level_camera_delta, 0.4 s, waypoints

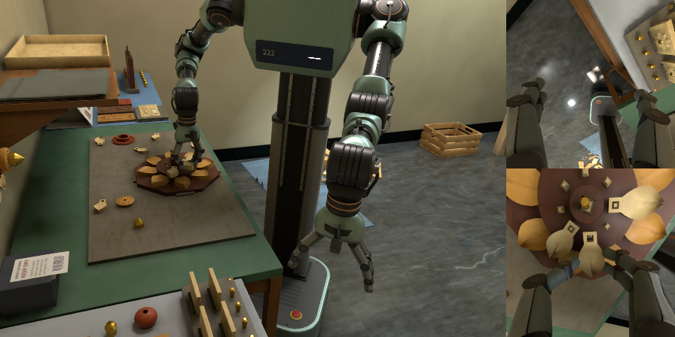R -192 633 1215, -1 100 0, 74 1 67, 29, tips 0 -23 145, 12 24 146, -12 22 146. L 179 529 589, 0 100 0, -94 0 33, 126, tips 0 75 145, 12 -74 147, -12 -74 147. Base. Camera 720, 2 47 88, 100 -5 0

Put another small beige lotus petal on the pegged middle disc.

R500506500500500500485t500514495i500487496m500491497 L500500500 B500500500
